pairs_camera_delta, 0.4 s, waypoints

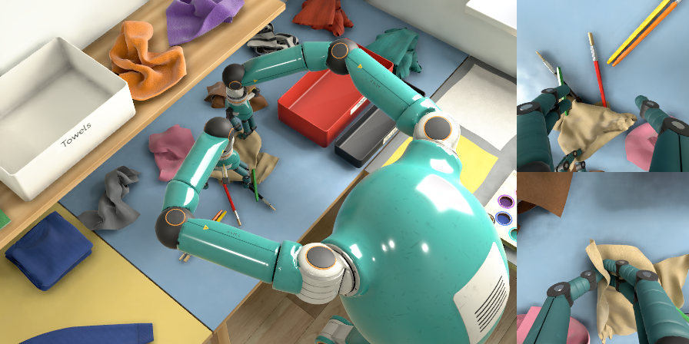R -51 -122 2016, 5 59 81, 75 51 -42, 0, tips 0 -5 143, 12 6 145, -12 6 145. L -91 30 1849, 3 56 83, -99 10 -3, 94, tips 0 56 146, 12 -55 147, -12 -55 147. Base. Camera 1614, -4 -57 -82

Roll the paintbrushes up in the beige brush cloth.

R: thumb thumb_x=+0 thumb_y=+9 thumb_z=-5 index index_x=+0 index_y=-9 index_z=-4 middle middle_x=+0 middle_y=-9 middle_z=-4 | L: position x=+13 y=+16 z=-12 rotation rx=-0.5 ry=-6.7 rz=-10.0 grip=+24 thumb thumb_x=+0 thumb_y=+14 thumb_z=+0 index index_x=+0 index_y=-14 index_z=+0 middle middle_x=+0 middle_y=-14 middle_z=+0 | base forward=+0 left=+0 turn_left=+0.0
